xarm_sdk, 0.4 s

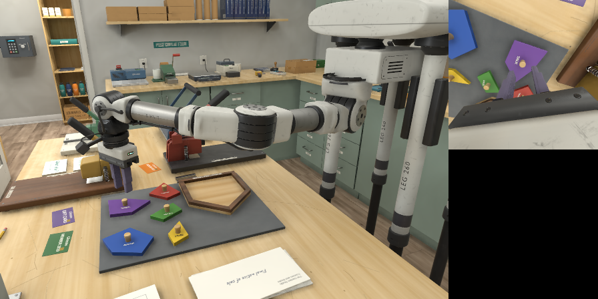R 865 -137 78, -1 1 -100, 48 -88 -1, 34. Base. Camera 912 679 477, -37 -86 -36, -92 40 -2
arm.set_servo_cartesian([864.6, -137.4, 78.1, -179.5, 0.2, 28.8])
arm.set_gripper_position(265)
base.move(0.0, 0.0, 0.0)

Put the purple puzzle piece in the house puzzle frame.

arm.set_servo_cartesian([867.4, -137.2, 69.8, -179.9, 0.0, 28.5])
base.move(-0.1, 0.1, 0.0)
